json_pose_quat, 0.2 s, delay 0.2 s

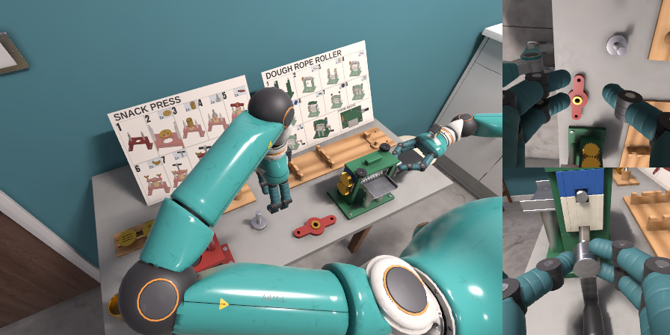R 389 -171 79, 1 96 -27, 100 -1 -1, 12, tips 0 -17 144, 12 11 146, -12 13 147. L 365 284 221, -1 0 -100, 100 0 -1, 28, tips 0 23 145, 12 -22 147, -12 -22 147. Base. Camera 54 446 726, 61 -24 -75, -41 -91 -5
{"right": {"position": [0.389, -0.171, 0.079], "rotation": [0.427, -0.569, -0.558, -0.428], "gripper": 0.012, "thumb": [0.000, -0.017, 0.144], "index": [0.012, 0.011, 0.146], "middle": [-0.012, 0.013, 0.147]}, "left": {"position": [0.365, 0.284, 0.221], "rotation": [0.006, -0.707, -0.707, 0.004], "gripper": 0.028, "thumb": [0.000, 0.023, 0.145], "index": [0.012, -0.022, 0.147], "middle": [-0.012, -0.022, 0.147]}, "base": [0.000, 0.000, 0.000]}

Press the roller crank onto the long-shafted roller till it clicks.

{"right": {"position": [0.388, -0.158, 0.079], "rotation": [0.431, -0.585, -0.533, -0.434], "gripper": 0.000, "thumb": [0.000, 0.012, 0.129], "index": [0.012, -0.011, 0.135], "middle": [-0.012, -0.014, 0.133]}, "left": {"position": [0.365, 0.283, 0.221], "thumb": [0.000, 0.024, 0.145]}}
